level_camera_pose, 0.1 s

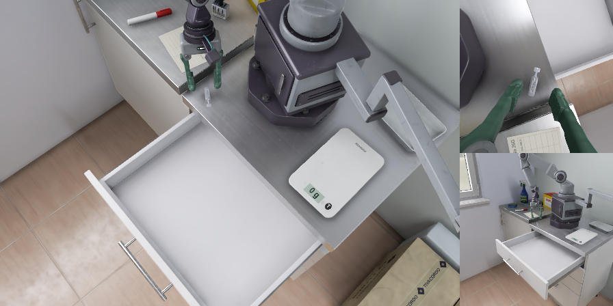R -32 812 566, 7 94 -33, -99 3 -13, 43. Camera 1573, 3 90 42, 100 -3 0
R492703391507594467401503487043

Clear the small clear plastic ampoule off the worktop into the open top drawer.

R494705392507593464401502486043
